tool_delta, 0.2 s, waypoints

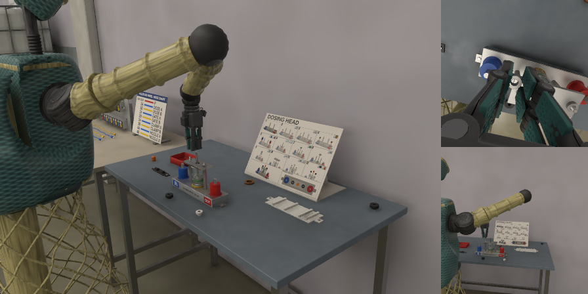R -130 481 1568, 1 100 0, 60 0 -80, 16. Base. Camera 668, -1 30 95, 100 4 0

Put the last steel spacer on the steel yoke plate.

R474515498499499500497 B500500500
